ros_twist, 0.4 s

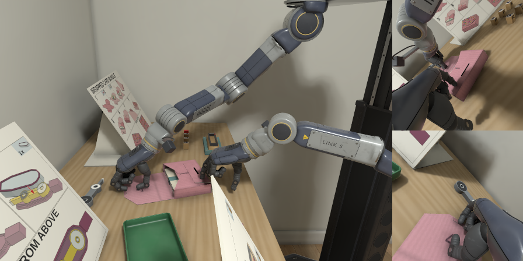R 641 -164 -2, 5 0 -100, 100 -3 5, 12, tips 17 27 107, 18 65 107, 6 43 75, -10 40 67, -22 39 60. L 409 -79 38, 15 -11 -98, -79 59 -19, 53, tips 15 0 125, 15 -93 125, 6 -44 74, -10 -40 66, -21 -39 59. Base. Camera 702 508 430, -33 -88 -35, -94 35 2

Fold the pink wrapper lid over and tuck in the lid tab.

right_twist: {linear: {x: 0.009, y: -0.002, z: 0.008}, angular: {x: 0.00, y: -0.08, z: 0.00}}
right_gripper: {position: 0.014}
right_thumb: {thumb_x: 0.000, thumb_y: 0.000, thumb_z: 0.000}
right_index: {index_x: -0.002, index_y: 0.004, index_z: 0.002}
right_middle: {middle_x: 0.000, middle_y: 0.000, middle_z: 0.000}
right_ring: {ring_x: 0.000, ring_y: 0.000, ring_z: 0.000}
right_little: {little_x: 0.000, little_y: 0.000, little_z: 0.000}
left_twist: {linear: {x: 0.000, y: 0.000, z: 0.000}, angular: {x: 0.00, y: 0.00, z: 0.00}}
left_gripper: {position: 0.053}
left_thumb: {thumb_x: 0.000, thumb_y: 0.000, thumb_z: 0.000}
left_index: {index_x: 0.001, index_y: -0.003, index_z: 0.002}
left_middle: {middle_x: 0.000, middle_y: 0.000, middle_z: 0.000}
left_ring: {ring_x: 0.000, ring_y: 0.000, ring_z: 0.000}
left_little: {little_x: 0.000, little_y: 0.000, little_z: 0.000}
cmd_vel: {linear: {x: 0.000, y: 0.000}, angular: {z: 0.000}}
